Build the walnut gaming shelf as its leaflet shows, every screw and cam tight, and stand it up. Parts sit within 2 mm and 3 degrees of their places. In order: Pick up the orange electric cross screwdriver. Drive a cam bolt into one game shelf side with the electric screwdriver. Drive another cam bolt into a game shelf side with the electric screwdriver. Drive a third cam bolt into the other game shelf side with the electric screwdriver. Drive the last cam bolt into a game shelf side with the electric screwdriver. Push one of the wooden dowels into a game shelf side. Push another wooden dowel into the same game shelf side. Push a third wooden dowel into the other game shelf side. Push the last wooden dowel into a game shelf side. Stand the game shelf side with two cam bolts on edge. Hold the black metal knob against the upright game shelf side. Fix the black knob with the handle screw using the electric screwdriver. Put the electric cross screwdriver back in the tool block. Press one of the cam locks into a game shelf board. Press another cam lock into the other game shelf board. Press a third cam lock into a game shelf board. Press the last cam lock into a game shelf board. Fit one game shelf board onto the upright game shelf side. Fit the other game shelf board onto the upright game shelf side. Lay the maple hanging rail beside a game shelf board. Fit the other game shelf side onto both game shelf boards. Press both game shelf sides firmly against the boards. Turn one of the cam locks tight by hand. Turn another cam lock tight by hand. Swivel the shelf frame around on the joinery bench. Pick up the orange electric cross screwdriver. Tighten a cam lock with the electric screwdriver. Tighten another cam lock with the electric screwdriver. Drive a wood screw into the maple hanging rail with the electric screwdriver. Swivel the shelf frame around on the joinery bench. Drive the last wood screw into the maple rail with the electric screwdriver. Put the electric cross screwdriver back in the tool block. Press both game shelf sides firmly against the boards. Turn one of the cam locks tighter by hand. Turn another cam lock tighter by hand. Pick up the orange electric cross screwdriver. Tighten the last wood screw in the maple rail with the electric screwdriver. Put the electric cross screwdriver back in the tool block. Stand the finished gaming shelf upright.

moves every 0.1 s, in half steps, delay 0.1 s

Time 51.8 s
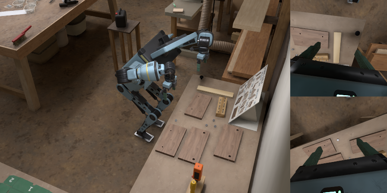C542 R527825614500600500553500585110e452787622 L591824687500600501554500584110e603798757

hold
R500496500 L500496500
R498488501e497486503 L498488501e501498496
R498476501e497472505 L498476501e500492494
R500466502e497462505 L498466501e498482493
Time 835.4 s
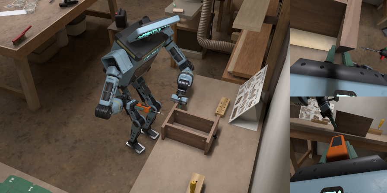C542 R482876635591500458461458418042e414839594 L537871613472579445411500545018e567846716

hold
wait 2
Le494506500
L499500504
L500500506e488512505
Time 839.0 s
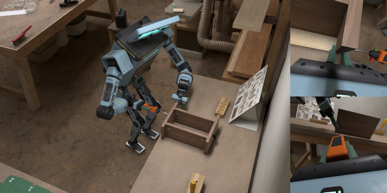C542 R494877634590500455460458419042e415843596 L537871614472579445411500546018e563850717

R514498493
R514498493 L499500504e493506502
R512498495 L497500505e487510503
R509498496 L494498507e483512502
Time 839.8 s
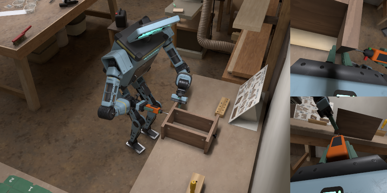C542 R499877632589499455459458419042e418843596 L536871614472579445411500545018e559853717

R500498500 L493498504
Le490506500
hold
hold
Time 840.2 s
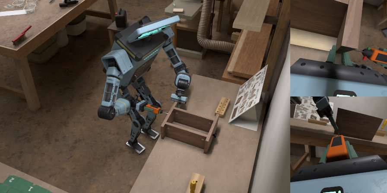C542 R499877631589499455459458419042e418843596 L536871615473579445410500544018e556855717

hold
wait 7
R502498500
R507498498
R512498495
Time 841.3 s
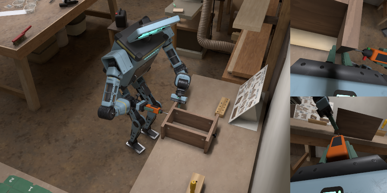C542 R500877631589499455459458419042e418844596 L536871615473579445410500544018e556855717

R514498493
R516498492
R517498490
R517496490
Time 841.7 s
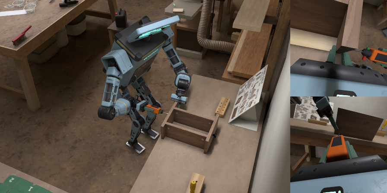C542 R500877631589499455459458419042e418844596 L536871615472579445410500544018e556855717

hold
R515496491
R515496489
R517496490
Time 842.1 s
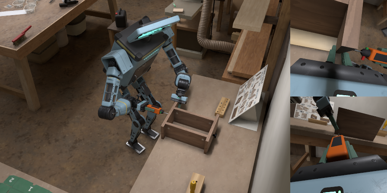C542 R501877631589499455459457419042e419843595 L536871615472579445410500544018e556855717

R517496488
R519494488
hold
hold
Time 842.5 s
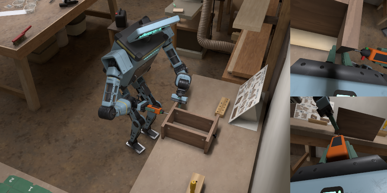C542 R502877631590499455459457419042e419843595 L537871614472579445411500545018e556855717

R517496488
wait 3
R517494488
R519494488
hold
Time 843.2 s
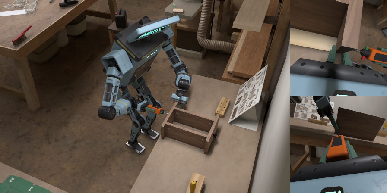C542 R502877631590499455460457419042e419843595 L537871614472579445411500545018e556855717

hold
hold
R520496486
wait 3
R520494486
L484498506e483510502
